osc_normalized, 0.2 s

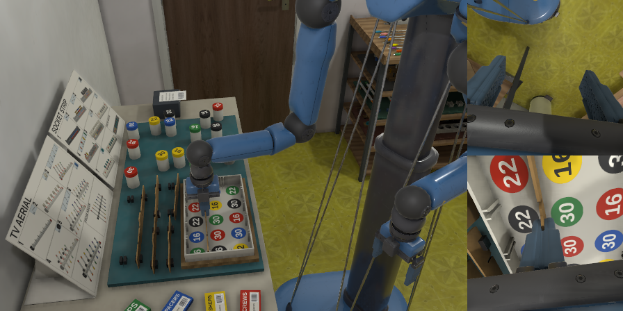R 420 -289 65, 0 0 -100, -87 50 0, 2. L 170 211 117, 0 0 -100, 5 100 0, 94. Base. Camera 885 564 1042, -44 -65 -62, -81 58 -3

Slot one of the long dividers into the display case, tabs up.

[0.000, 0.000, 0.000, 0.000, 0.000, 0.000, 0.61, 0.000, 0.000, 0.000, 0.000, 0.000, 0.000, -1.00, 0.000, 0.000, 0.000]
